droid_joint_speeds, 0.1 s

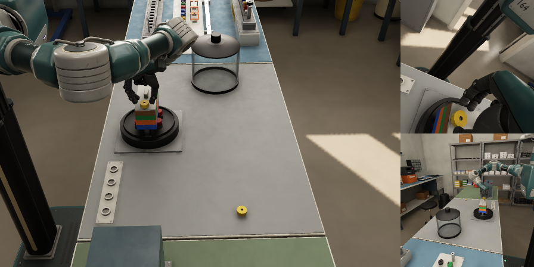R joints 102 40 -108 103 -48 89 71, 394 -94 166, 0 1 -100, -97 23 0, 30, tips 15 24 125, 24 69 126, 7 69 125, -10 41 66, -21 39 59. Torso joints 737. Base. Camera 537 -1034 832, 1 76 -65, 100 -2 0

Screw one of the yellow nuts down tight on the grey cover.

[-0.03, -0.46, 0.07, 0.03, -0.50, 0.76, -1.34, 0.68, 0.000, 0.000, 0.000, 0.000, 0.000, 0.000, 0.000, 0.000, 0.000, 0.000, 0.000, 0.000, 0.000, 0.000, 0.000, -0.001, 0.000, 0.000, 0.00]
